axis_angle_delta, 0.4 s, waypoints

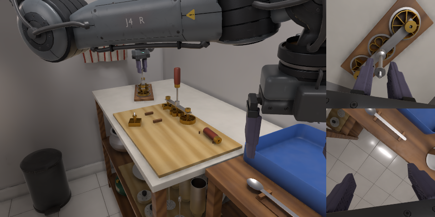R 529 -377 238, 9 13 -99, 96 -28 5, 94. L 230 625 141, 2 2 -100, -79 -61 -3, 27. Base. Camera 347 -641 417, 0 92 -38, 100 -1 -3

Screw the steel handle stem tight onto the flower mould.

right position: 0.0 0.0 0.0
left position: 0.0 0.0 0.3; rotation: -0.01 -0.03 1.00 50.3
